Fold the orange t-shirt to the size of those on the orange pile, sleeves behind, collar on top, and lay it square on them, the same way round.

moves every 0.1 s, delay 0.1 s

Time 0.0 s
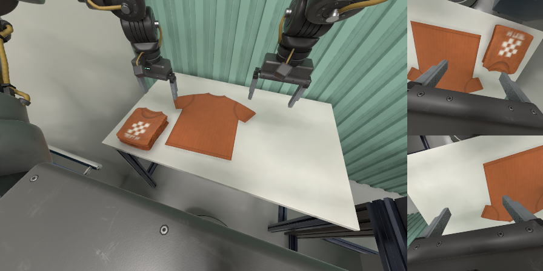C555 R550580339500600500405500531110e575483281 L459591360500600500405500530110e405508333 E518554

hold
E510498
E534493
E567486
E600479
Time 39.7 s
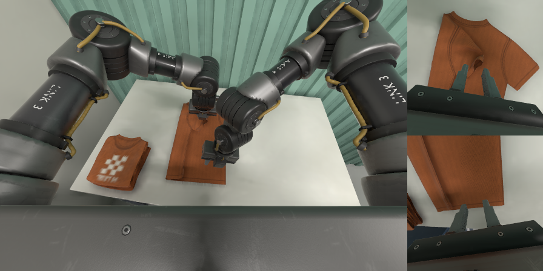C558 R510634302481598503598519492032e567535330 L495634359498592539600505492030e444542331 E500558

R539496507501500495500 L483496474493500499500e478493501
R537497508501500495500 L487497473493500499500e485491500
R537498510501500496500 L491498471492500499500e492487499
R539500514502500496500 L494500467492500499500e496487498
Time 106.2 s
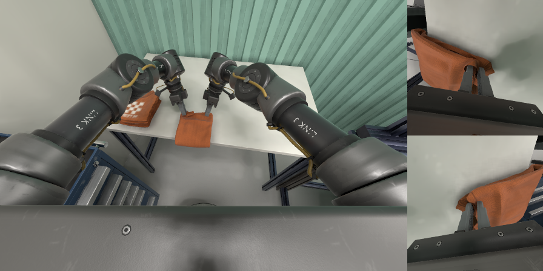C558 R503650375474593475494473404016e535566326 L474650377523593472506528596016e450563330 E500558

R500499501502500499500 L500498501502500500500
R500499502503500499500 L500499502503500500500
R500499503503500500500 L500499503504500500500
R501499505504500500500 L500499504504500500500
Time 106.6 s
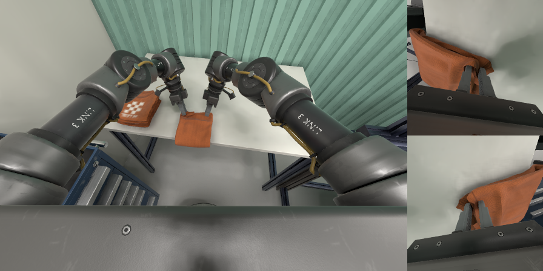C558 R503650375475594478494475403016e538563327 L474650377523594475506524597016e447561331 E500558

R501498507505500500500 L500498506505500500500
R501498508506500500500 L500498508506500500500
R501496509506500500500 L500496510506500500500
R501494509506500499500 L501494510506500499500
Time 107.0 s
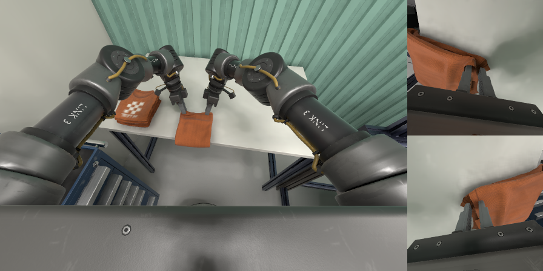C558 R503649378475596484494482402016e540561328 L474649380523596482506517598016e444559331 E500558

R502491507507500499500 L501491508507500499500
R503487505508500499500e522486506 L499487505508500500500
R504481502508500499500 L499481501509500500500
R505478498507500499500 L499478498509500500500
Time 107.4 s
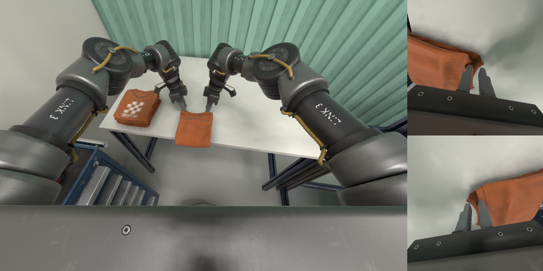C558 R504645381476597494494492400016e548555330 L474645383523597491506508600016e435552332 E500558

R507477495506500499500 L498477496508500500500
R507478494506500499500 L498478495507500500500
R505482495505500499500 L499482495506500500500
R504486496503500500500 L499487496505500501500
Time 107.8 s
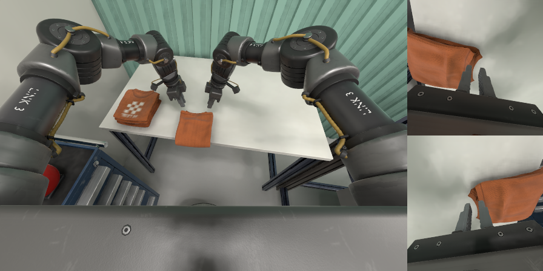C558 R506636379478597503494502400016e560547332 L473636381523597502506496600016e423545331 E500558

R502492497501500500500 L499492498
hold
hold
hold
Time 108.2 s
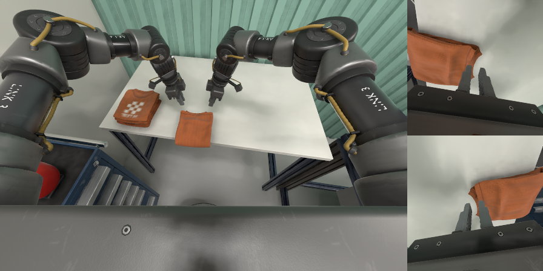C558 R507634378478597505494504400016e563546332 L473634380522597506506493600016e421543331 E500558

hold
R500497500
R500494500e500493500 Le499502501
R500491500e500489500 Le499500501
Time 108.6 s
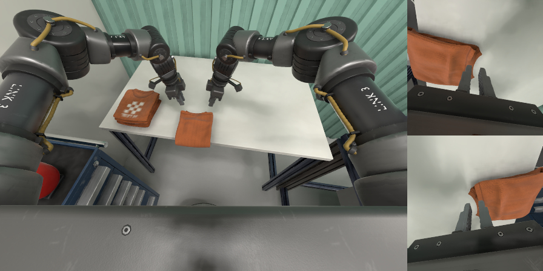C558 R507633378478597505494503400016e562545332 L473634380522597505506493600016e421543331 E500558

R500488500e500487500 L500501500e501498501
R500486499e500486500 Le502496501
R500483500e500483501 Le502495501
R500482500e500482501 Le503494501
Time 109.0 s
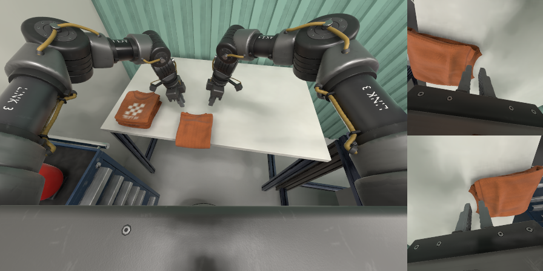C558 R507633378478597505494503400016e563544331 L473639381522597505506493600016e422547331 E500558

R500480500e499481501 Le503494501
R500478500e500478501 Le504493500
R500477500e500477500 Le504493499
R500477499e501477500 Le504494499
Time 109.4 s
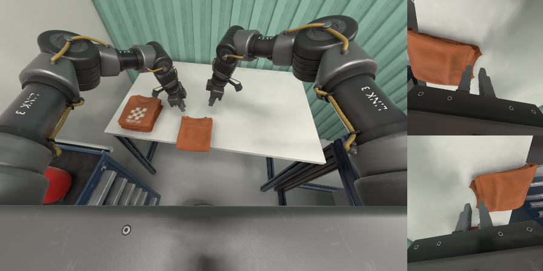C558 R507633378478597505494503400016e562544331 L473648380522597505506493600016e424553332 E500558

R500476499e501478500 Le504494499
R500476500e501478500 Le504494499
R500479500e500480500 Le504495499
R500483500e500483500 Le504495498
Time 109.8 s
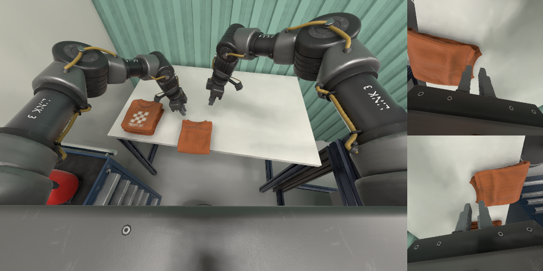C558 R507632378478597505494503400016e563544331 L473654380522597505506493600016e425558331 E500558

R500484499e500483500 Le505495498
R500483500e500482500 Le506494498
R500483500e500482500 Le506494498
R500485500e499485501 L500499500e505495498
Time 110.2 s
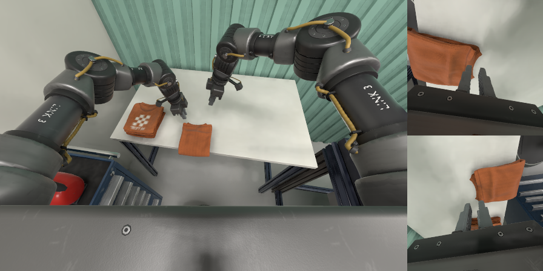C558 R507632378478597505494503400016e563544331 L473662380522597505506493600016e427563331 E500558

R500488499e500487500 Le505496498
R500491500e500490500 Le504497498
R500495500 L500499500
R500497500
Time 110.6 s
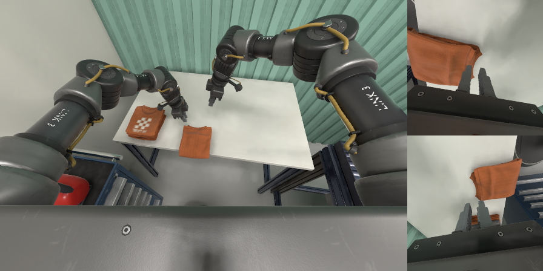C558 R507633378478597505494503400016e562545332 L473668381522597505506493600016e430568330 E500558

hold
hold
hold
hold
Le500504499
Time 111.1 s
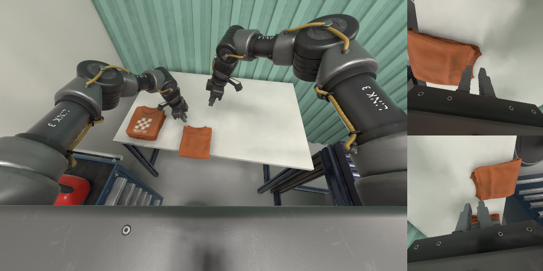C558 R507633378478597505494503400016e562545331 L473668380522597505506493600016e429568330 E500558

Le498510497
Le498513496
Le499514497
Le499513496
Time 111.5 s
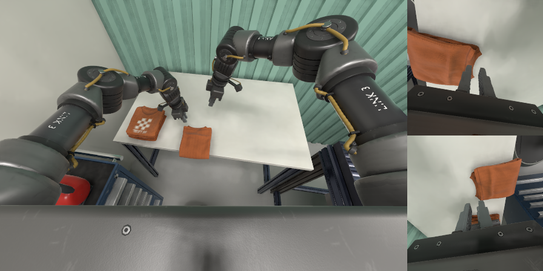C558 R507634378478597505494503400016e562545332 L473668380522597505506493600016e429572330 E500558

R501500499 L501500498500500500540
R504499498 L501499494502500500540
R508499496501499499500 L501497489504500501540
R510499494501498499500 L501495483506500501540e469504495
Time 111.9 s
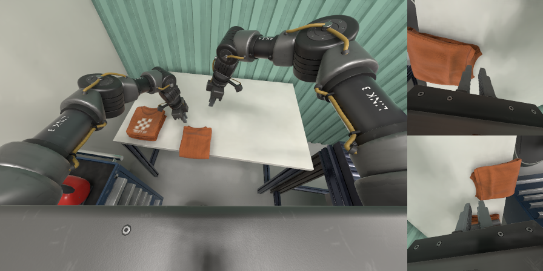C558 R508634378478597505494503400016e564545331 L473668379522597507506491599023e424575328 E500558

R512499492501498499500 L502493478508500501540
R516500491501498499500 L503494473510500501540
R519500489501498498500 L504494469512501502540
R522500488501498498500 L506496467513500502530
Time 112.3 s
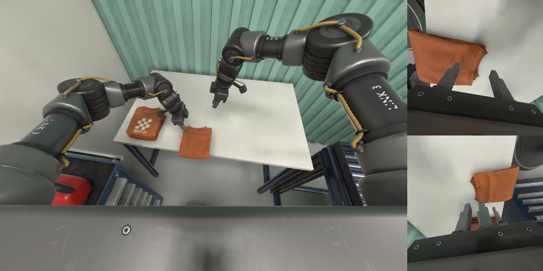C558 R513634375479598506496505400016e570544331 L474667372520596517506482598070e414577326 E500558

R524500486501497498500 L506496466513500502500
R526500485501497498500 L507498465513499502500
R526499485501496498500 L507501466514499502500e498510496
R526499484501496498500 L508504465514499503500
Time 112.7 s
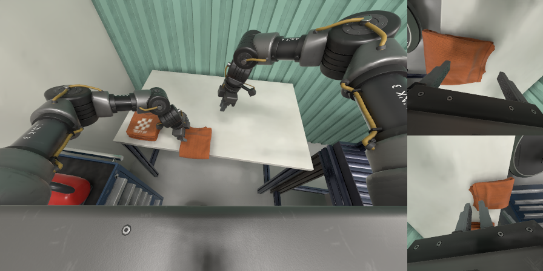C558 R522634370482598507500507400016e579543330 L476665358517592534507464593100e406580323 E500558

R526500484501496498500 L509506465515498503500
R525500484501497498500 L511507465515498502500
R524500485501497498500 L510508467515498502500
R524500485501496497500e519493493 L508509470515498502500
